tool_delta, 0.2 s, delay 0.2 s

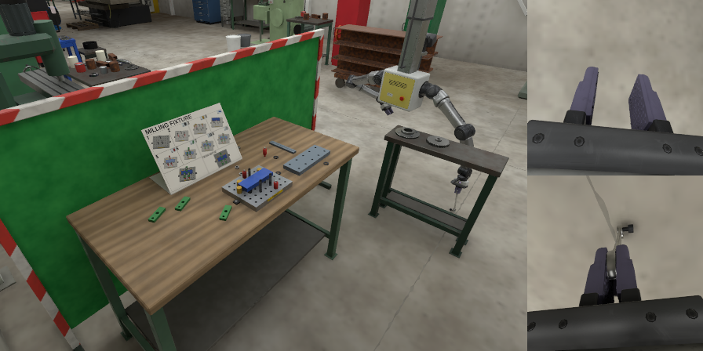R 1513 1527 1978, -8 98 -19, -58 11 80, 7. L 1214 1250 2866, 47 65 -60, -79 0 -62, 36. Base. Camera 1739, 0 57 82, 100 1 0

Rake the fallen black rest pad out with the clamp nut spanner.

R500522497500500500493 L500500500 B500500500
